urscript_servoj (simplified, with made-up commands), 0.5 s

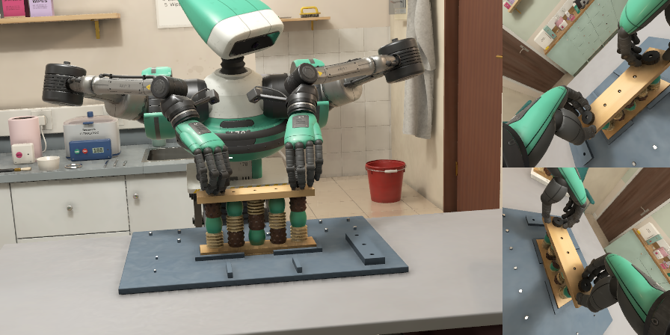R joints 123 46 -105 102 93 -53 20, 562 -86 161, 0 -1 -100, 78 62 -1, 31, tips 15 24 124, 21 70 125, 4 70 125, -13 70 122, -28 72 110. L joints 126 42 -107 107 77 -65 59, 562 89 160, -1 1 -100, -98 18 2, 31, tips 15 -23 124, 22 -69 126, 4 -69 125, -13 -70 122, -27 -72 109. Torso joints 189. Base. Camera 1998 -119 490, -98 8 -20, 9 99 -5
right: servoj([2.1549, 0.7981, -1.8316, 1.7866, 1.6280, -0.9328, 0.3501])
right: rq_move(172)
right: set_thumb([0.015, 0.024, 0.124])
right: set_index([0.021, 0.070, 0.125])
right: set_middle([0.004, 0.070, 0.125])
right: set_ring([-0.013, 0.070, 0.122])
right: set_little([-0.028, 0.072, 0.110])
left: servoj([2.2009, 0.7288, -1.8589, 1.8603, 1.3449, -1.1304, 1.0278])
left: rq_move(173)
left: set_thumb([0.015, -0.023, 0.124])
left: set_index([0.022, -0.069, 0.126])
left: set_middle([0.004, -0.069, 0.125])
left: set_ring([-0.013, -0.070, 0.122])
left: set_little([-0.027, -0.072, 0.109])
set_torso([0.189])
set_base([0.000, 0.000, 0.0000])

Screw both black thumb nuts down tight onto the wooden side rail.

right: servoj([1.8541, 0.6224, -1.4804, 1.2909, 2.1408, -1.3724, -1.0012])
right: rq_move(171)
right: set_thumb([0.015, 0.023, 0.124])
left: servoj([2.2250, 0.3915, -1.9051, 1.6352, 1.3925, -1.6798, 1.9604])
left: set_thumb([0.015, -0.024, 0.124])
left: set_index([0.021, -0.070, 0.126])
set_torso([0.188])
